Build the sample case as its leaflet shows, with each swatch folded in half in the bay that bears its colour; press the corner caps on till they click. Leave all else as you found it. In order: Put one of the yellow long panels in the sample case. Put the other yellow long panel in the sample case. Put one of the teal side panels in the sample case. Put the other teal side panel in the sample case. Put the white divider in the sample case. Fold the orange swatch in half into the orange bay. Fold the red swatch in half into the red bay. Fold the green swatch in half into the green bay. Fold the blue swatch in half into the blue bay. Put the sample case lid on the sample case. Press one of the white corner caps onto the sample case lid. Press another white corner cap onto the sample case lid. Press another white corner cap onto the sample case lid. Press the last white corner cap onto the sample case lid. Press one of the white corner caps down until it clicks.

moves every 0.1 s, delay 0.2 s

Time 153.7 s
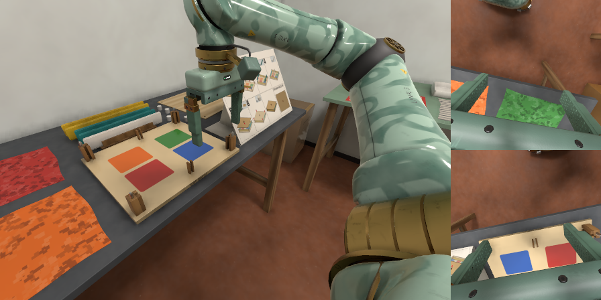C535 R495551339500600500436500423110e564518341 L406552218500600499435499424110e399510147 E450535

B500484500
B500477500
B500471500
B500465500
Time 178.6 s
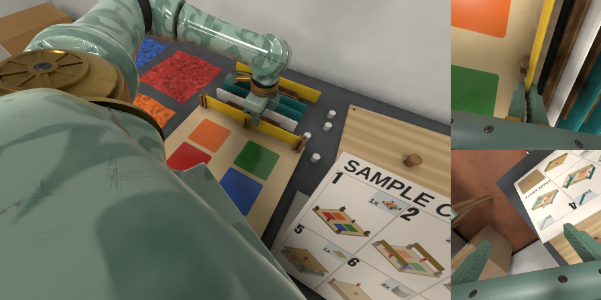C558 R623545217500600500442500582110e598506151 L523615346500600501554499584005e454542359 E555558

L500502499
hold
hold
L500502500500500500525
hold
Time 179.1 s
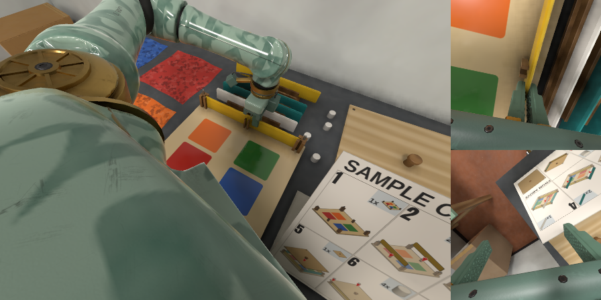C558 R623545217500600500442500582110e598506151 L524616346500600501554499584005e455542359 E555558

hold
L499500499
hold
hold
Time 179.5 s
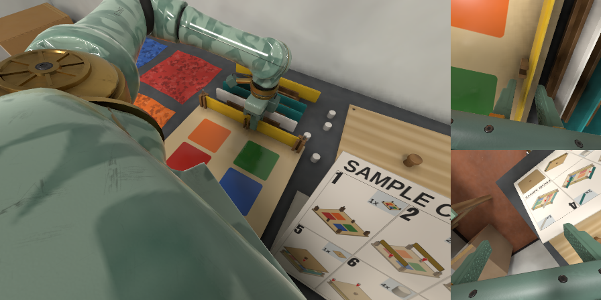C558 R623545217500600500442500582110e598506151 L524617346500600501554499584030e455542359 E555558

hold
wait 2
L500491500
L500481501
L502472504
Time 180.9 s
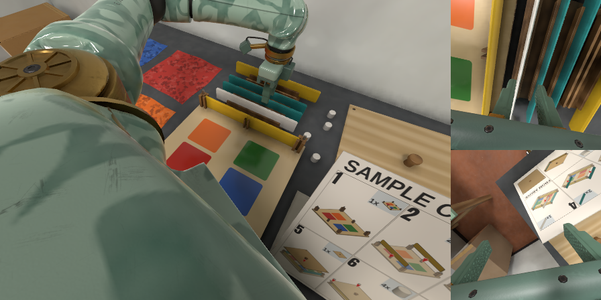C558 R623544217500600500442500582110e598506151 L533603363499600500554500584030e462537359 E555558

L522500540
L522500539
L522500538
L519505533
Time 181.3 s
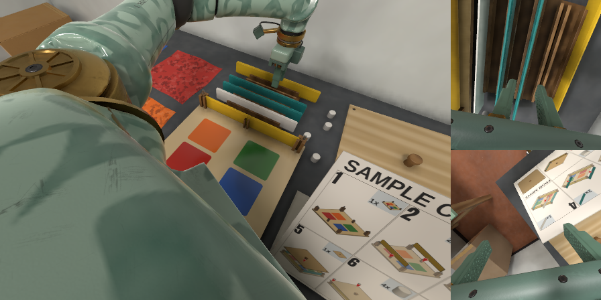C558 R623544217500600500442500582110e598506151 L543603380499600499555501583030e475539358 E555558

L514510526501500500500
L507515515
L503515506
L500510501
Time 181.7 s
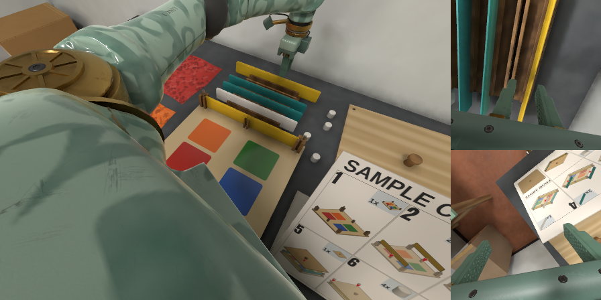C558 R623544217500600500442500582110e598506151 L551605393499600499555501583030e492542354 E555558

hold
hold
hold
L500504500
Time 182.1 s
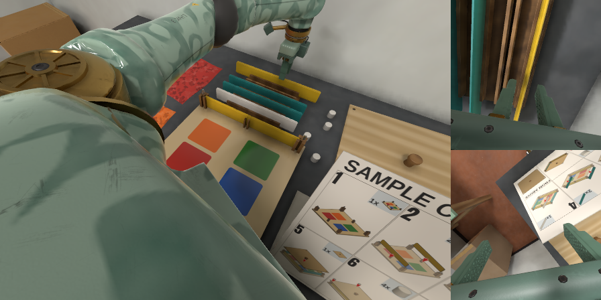C558 R623544217500600500442500582110e598506151 L552609395499600500555501583030e495544352 E555558

L499509500
L499513500
L500514500
L500512500
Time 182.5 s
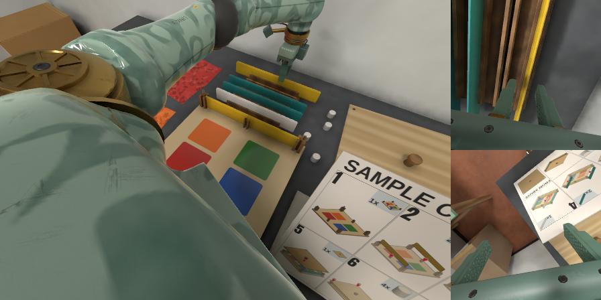C558 R623544217500600500442500582110e598506151 L552612395499600500555500583030e495545352 E555558

L500509499
L499505500
hold
hold
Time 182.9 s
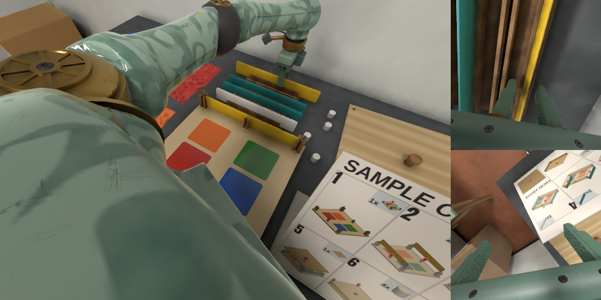C558 R623544217500600500442500582110e598506151 L552617395499600500555501583030e496548351 E555558

hold
L500499499500499500470
hold
hold
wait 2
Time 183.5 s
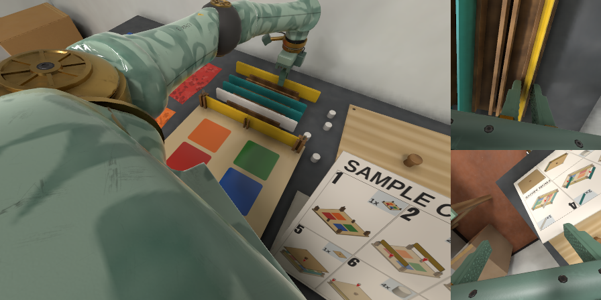C558 R623544217500600500442500582110e598506151 L552617395499600500555501584005e496548351 E555558

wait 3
L499490500
L499480500
L499468500
L500460499e492478506
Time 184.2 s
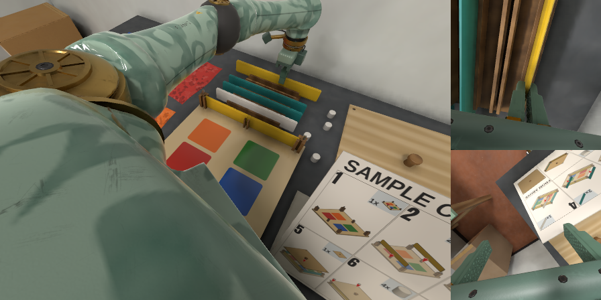C558 R623544217500600500442500582110e598506151 L552614395499600500555500584005e496547351 E555558

L499454498e491475506
L496455494e487477506
L488467482500500500500e471483510
L479482468e456489512
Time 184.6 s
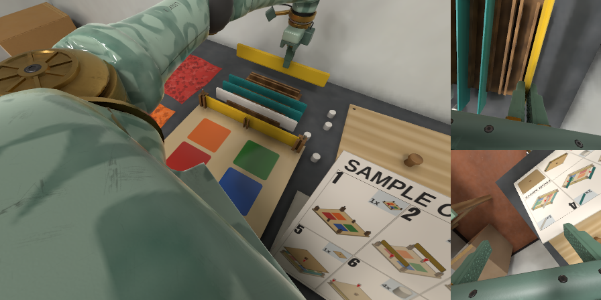C558 R623544217500600500443500582110e598506151 L552597394499600500554500584005e492538354 E555558

L474493461e453494510
L474498459499501500500e457496506
L474501458
L474500458
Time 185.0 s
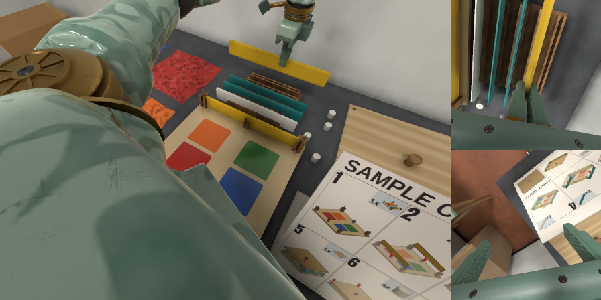C558 R623544217500600500442500582110e598506151 L543590381500600501554499584005e476533358 E555558

L474501458
L474501459
L474500459
L474500459500500500500
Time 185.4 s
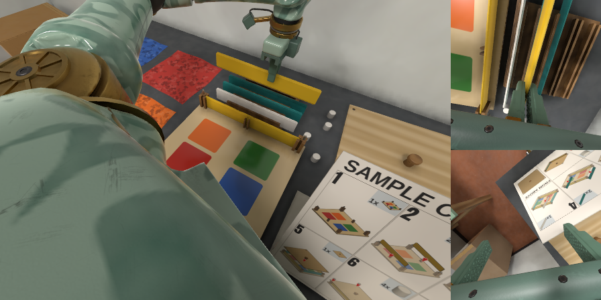C558 R623545217500600500442500582110e598506151 L532591364500600501555499584005e461533359 E555558

L474500458
L475501459
L477501463
L479500467
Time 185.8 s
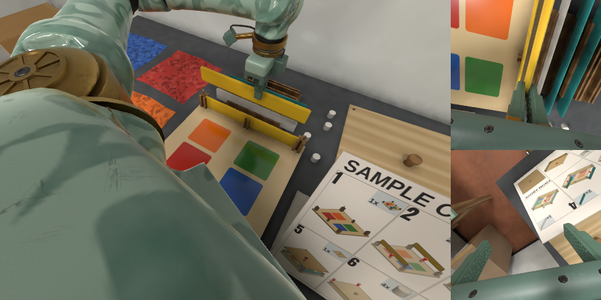C558 R623545217500600500442500582110e598506151 L521591347501600502555498584005e450533358 E555558

L484500474
L489500481
L494500490
hold
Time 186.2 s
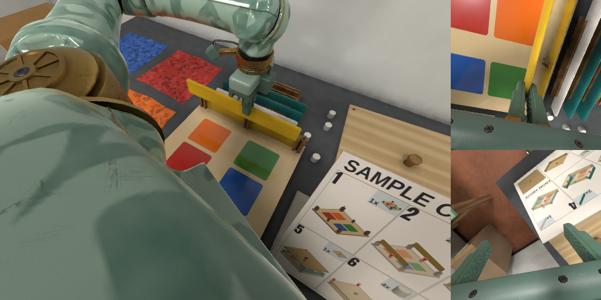C558 R623545217500600500442500582110e598506151 L513591334500600501555499584005e444533357 E555558

hold
hold
B498499500
B490496500
B479491500
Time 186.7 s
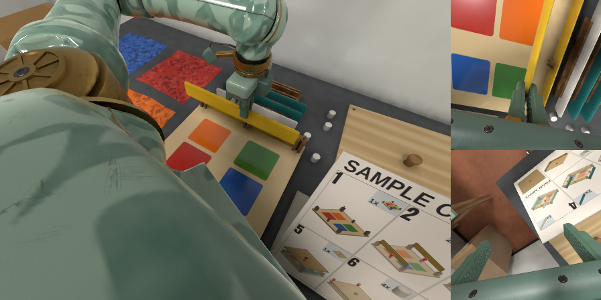C558 R623545217500600500442500582110e598506151 L512591333500600501555499584005e444533357 E555558

B469486500
B460481500
B453478501
B449477501
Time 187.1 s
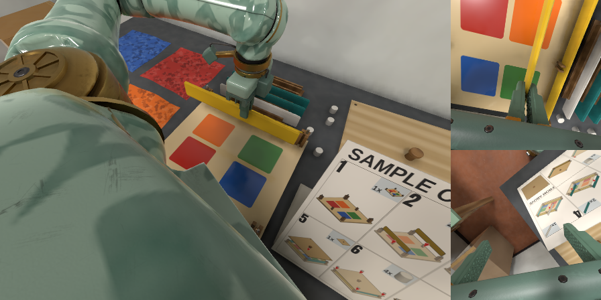C558 R623545217500600500442500582110e598506151 L512591333500600501555500584005e444533357 E555558

B447476501
B447476500
B449477500
B455480500
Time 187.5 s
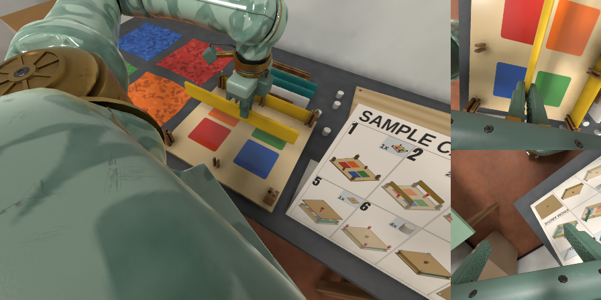C558 R623545217500600500442500582110e598506151 L512591333500600501555499584005e444533357 E555558

B462483501
B471487501
B482491500
B493496500
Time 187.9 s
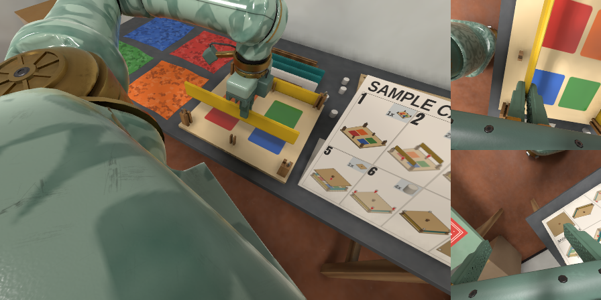C558 R623545217500600500442500582110e599507152 L512591333500600501555499584005e444533358 E555558

hold
hold
hold
hold
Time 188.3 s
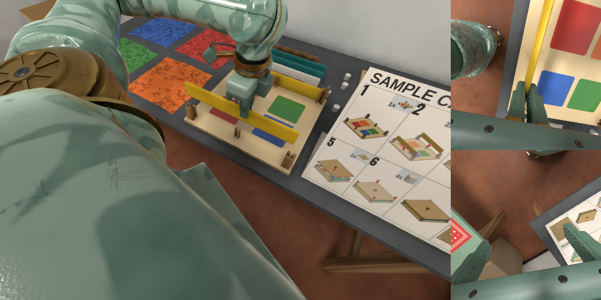C558 R623545217500600500442500582110e598506151 L512591333500600501555499584005e444533357 E555558

hold
hold
hold
hold
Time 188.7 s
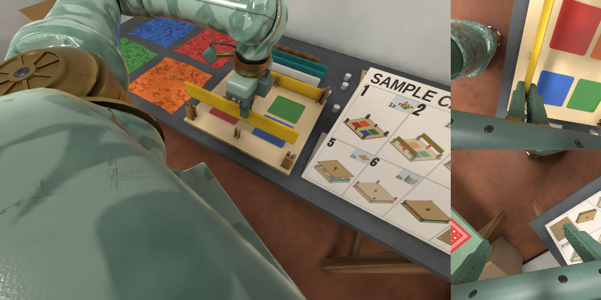C558 R623545217500600500442500582110e598506151 L512591333500600501555499584005e444533357 E555558

L500502499
L500505499
L501509499
L501511499
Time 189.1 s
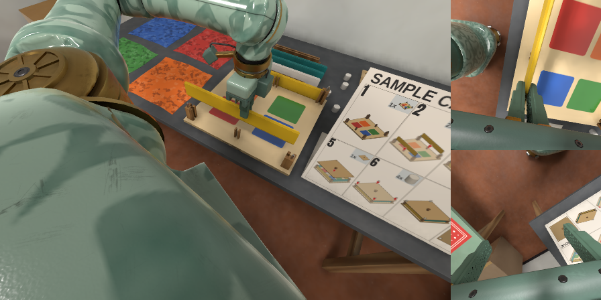C558 R623545217500600500442500582110e598506151 L512591333500600501555499584005e444533357 E555558

L501513499
L501513500
L501513500
L500513500
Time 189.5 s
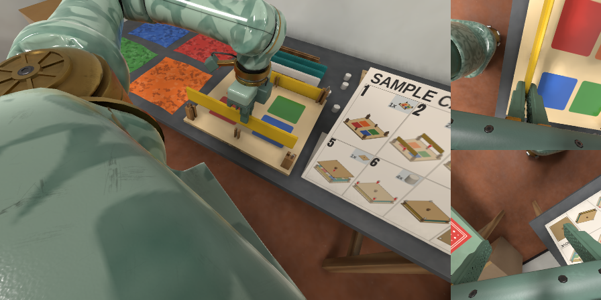C558 R623545217500600500442500582110e598506151 L513596332500600501555499584005e445535357 E555558

L500512500
L500511499
L500508499
L499505500
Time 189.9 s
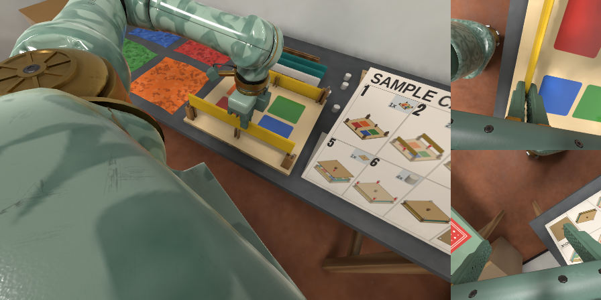C558 R623545217500600500442500582110e598506151 L513602332500600501555499584005e446537357 E555558

L499502500
hold
hold
L500501500
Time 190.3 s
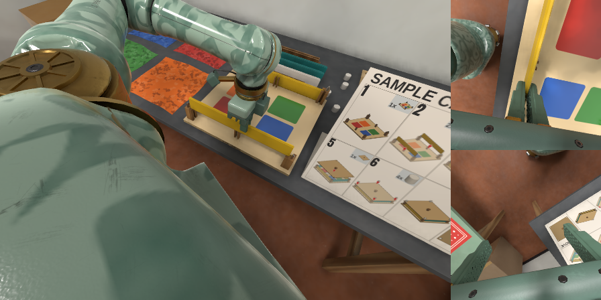C558 R623545217500600500442500582110e598506151 L513605332500600501555499584005e446538357 E555558

L500504500500500501500
L500506500
L500508500
L499509499
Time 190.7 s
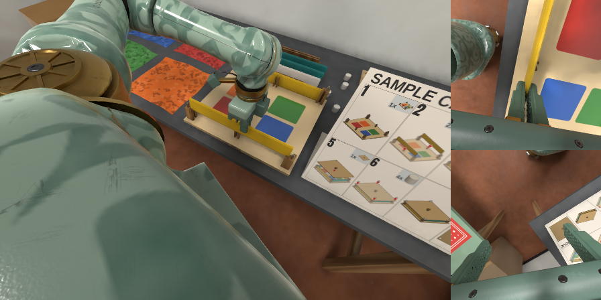C558 R623545217500600500442500582110e598506151 L513606332499600501555500583005e446538358 E555558

L499509499
L500509500
L500510500
L500509500
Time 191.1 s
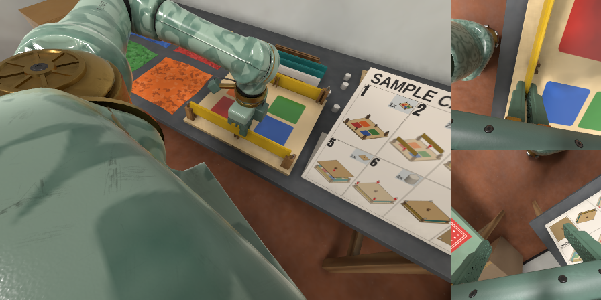C558 R623545217500600500442500582110e598506151 L513610332499600501555499584005e447539358 E555558

L500509499
L500508499
L500507500
L500506500
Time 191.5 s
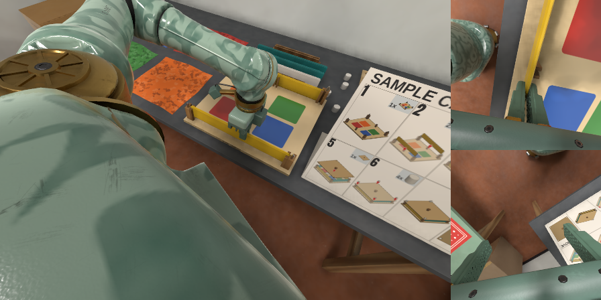C558 R623545217500600500442500582110e598506151 L513614332499600501555500584005e448541358 E555558

L500504500
hold
hold
L500503500500499501525
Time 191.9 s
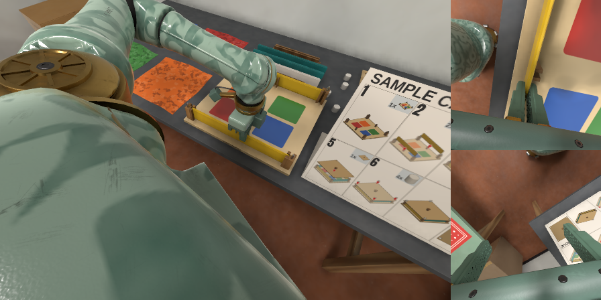C558 R623545217500600500442500582110e598506151 L513616333500600501555500583005e448542358 E555558

hold
hold
L500500500501500500500
hold
hold
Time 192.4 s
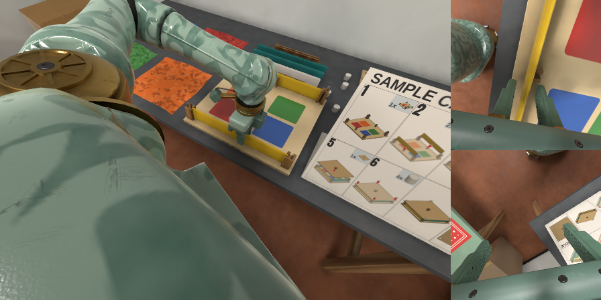C558 R623545217500600500442500582110e598506151 L513617332499600500554500584030e448542358 E555558

hold
hold
L499489499
L500478500
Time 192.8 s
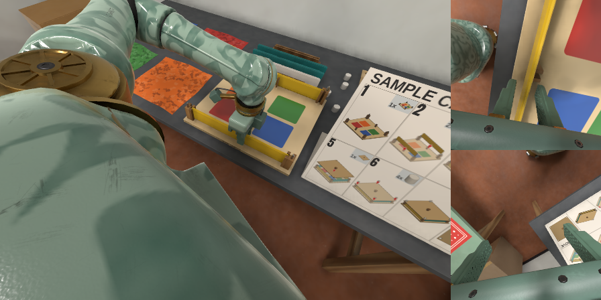C558 R623545217500600500442500582110e598506151 L513617332499600501555500584030e449542358 E555558

L502468503
L505463509
L513473522
L521487535499500500500
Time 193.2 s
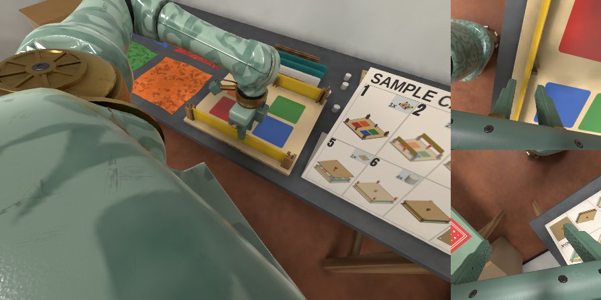C558 R623545217500600500442500582110e598506151 L514609333499600501554499584030e447539358 E555558

L526496543
L527499545e520499503
L527500544500501500500e523498503
L526500543
